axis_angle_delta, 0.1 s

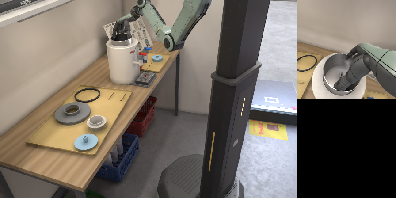R 702 14 1093, -6 33 -94, 97 24 2, 70, tips 25 -9 148, 26 107 151, 8 52 90, -13 48 80. Base. Camera -609 1018 1683, 61 -57 -55, -70 -71 -4

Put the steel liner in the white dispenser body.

position: -0.1 -0.1 -1.6; rotation: -0.26 0.77 -0.58 0.1; gripper: 9.7; thumb: 0.1 -1.9 -0.7; index: 0.1 1.7 -0.3; middle: 0.0 0.0 0.0; ring: 0.0 0.0 0.0
